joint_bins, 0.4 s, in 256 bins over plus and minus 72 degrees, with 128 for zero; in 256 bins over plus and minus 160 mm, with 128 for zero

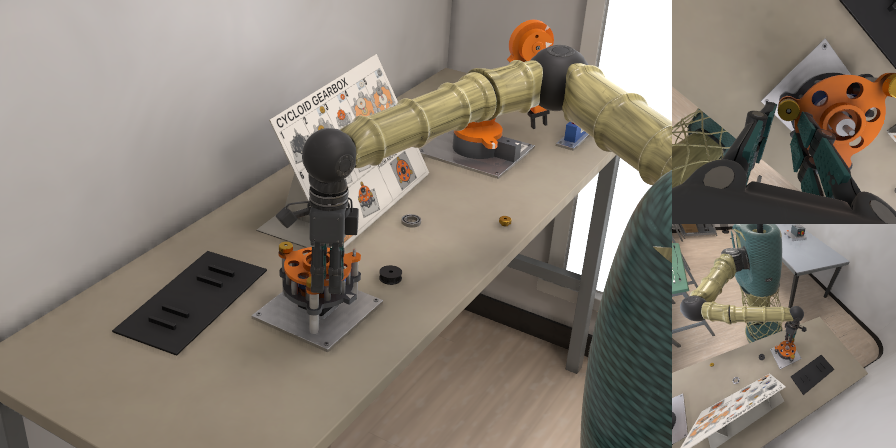R joints 94 35 84 108 92 86 41, 691 -45 976, 1 0 -100, 53 -85 0, 31. Torso joints 662. Base. Camera -121 1034 1888, 51 -69 -51, -80 -60 1

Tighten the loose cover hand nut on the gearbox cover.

128 122 128 117 129 127 124 71 128 128 128 128
